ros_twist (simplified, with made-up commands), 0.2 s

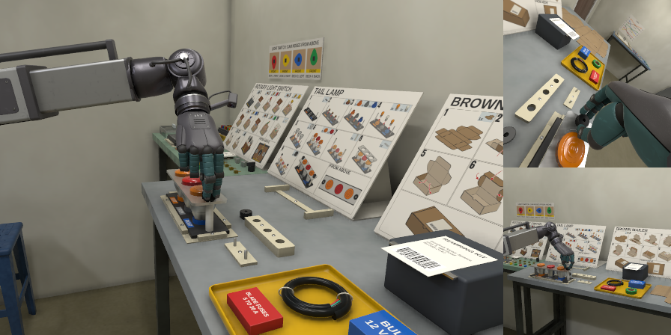R 712 -82 90, 1 1 -100, 24 -97 -1, 18, tips 15 31 121, 24 63 123, 7 64 123, -8 29 65, -17 31 56. Base. Camera 727 -732 282, 9 97 -23, 100 -9 3

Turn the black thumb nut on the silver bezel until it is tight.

twist: {linear: {x: 0.000, y: -0.005, z: -0.002}, angular: {x: -0.01, y: 0.00, z: -2.02}}
gripper: {position: 0.003}
thumb: {thumb_x: 0.000, thumb_y: 0.000, thumb_z: 0.000}
index: {index_x: 0.000, index_y: 0.000, index_z: 0.000}
middle: {middle_x: 0.000, middle_y: 0.000, middle_z: 0.000}
ring: {ring_x: -0.004, ring_y: -0.001, ring_z: -0.008}
little: {little_x: 0.000, little_y: 0.000, little_z: 0.000}
cmd_vel: {linear: {x: 0.000, y: 0.000}, angular: {z: 0.00}}
